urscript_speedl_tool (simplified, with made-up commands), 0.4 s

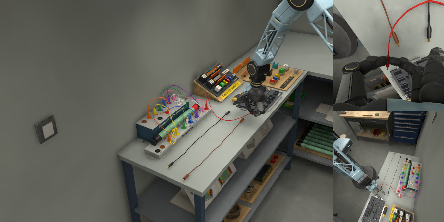R 386 1044 1625, -4 100 9, -44 -10 89, 4, tips 0 -16 158, 30 114 166, 0 11 160, -30 114 165. Base. Camera 1099, -4 52 85, 100 7 0

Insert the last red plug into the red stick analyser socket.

speedl(in_tool([0.012, 0.147, -0.150, -0.59, 0.26, -0.13]), a=5)
rq_move(255)
set_thumb([0.000, 0.003, -0.002])
set_index([0.000, -0.007, 0.003])
set_middle([0.000, -0.005, -0.005])
set_ring([0.000, -0.012, 0.009])
set_base([0.000, 0.000, 0.000])
